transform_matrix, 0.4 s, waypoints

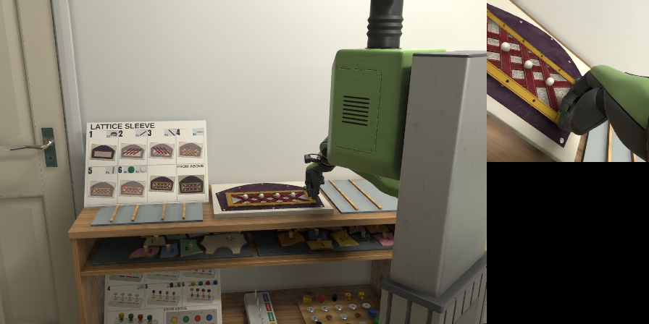R 423 -302 55, 3 -3 -100, 85 -53 4, 8, tips 15 33 125, 24 56 126, 7 57 126, -10 41 61. Base. Camera -392 801 548, 69 -67 -27, -69 -72 0
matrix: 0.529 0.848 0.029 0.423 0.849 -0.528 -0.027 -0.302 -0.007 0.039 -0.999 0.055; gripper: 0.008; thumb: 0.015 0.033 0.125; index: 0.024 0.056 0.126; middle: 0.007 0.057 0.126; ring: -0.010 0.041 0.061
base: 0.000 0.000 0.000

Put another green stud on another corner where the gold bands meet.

matrix: 0.522 0.853 0.030 0.423 0.853 -0.521 -0.027 -0.301 -0.007 0.039 -0.999 0.049; gripper: 0.000; thumb: 0.015 0.040 0.123; index: 0.023 0.054 0.125; middle: 0.007 0.053 0.124
